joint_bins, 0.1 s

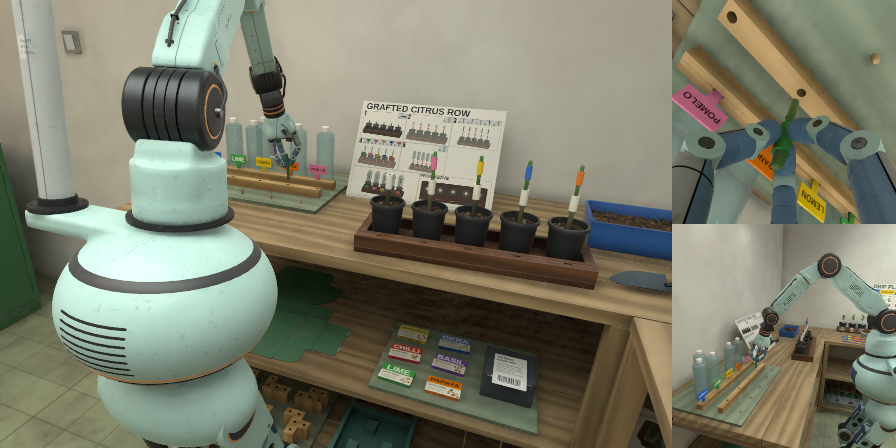R joints -15 41 93 -23 26 -72, 594 128 111, 31 -7 -95, -26 95 -15, 8, tips 0 -11 146, 11 6 147, -11 6 146. Torso joints 306. Base. Camera -594 -481 474, 86 33 -39, 36 -93 2

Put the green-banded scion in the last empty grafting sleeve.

128 125 129 130 130 126 0 128 128 128 128 128 128 128 128 128 128 128 128 128
